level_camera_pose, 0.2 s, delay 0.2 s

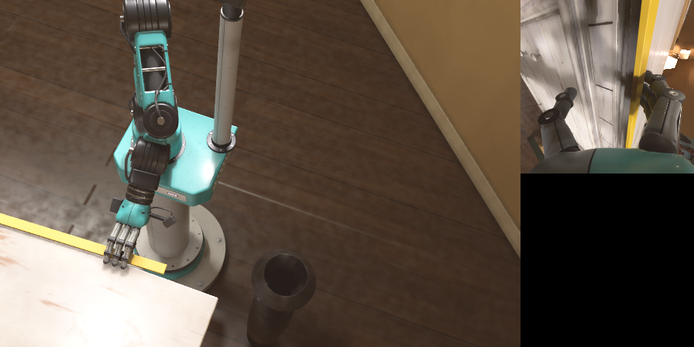R -175 1230 479, -23 60 -77, -16 -80 -57, 85, tips 0 -50 122, 19 50 123, 0 50 123, -19 50 123. Camera 2420, 9 87 49, 99 -10 0
R456807370477560423484420443085t500500500i500500500m500500500r500500500

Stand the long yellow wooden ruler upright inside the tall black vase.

R456804369474544414487410458082t500501500i500497500m500497500r500496500
